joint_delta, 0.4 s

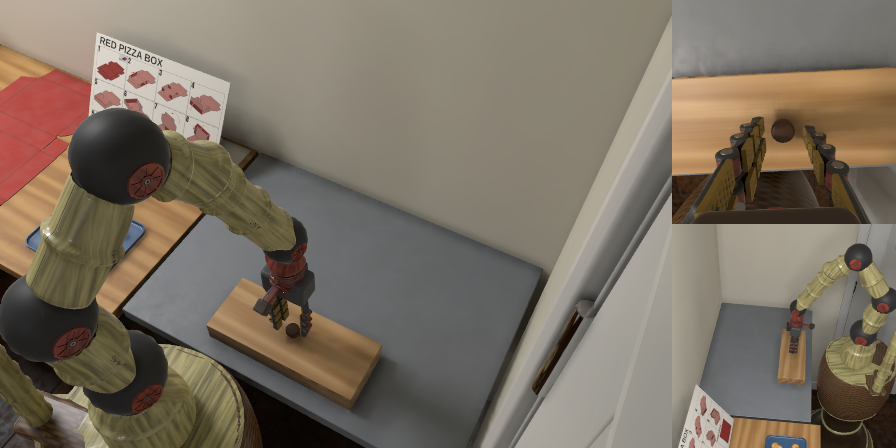R joints 25 -12 43 122 -1 26 -15, 328 -144 102, 0 -1 -100, -16 -99 1, 44. Torso joints 263. Base. Camera -272 -452 1253, 59 21 -78, 34 -94 0

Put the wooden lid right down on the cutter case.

R498453443514502592499500 B500500500
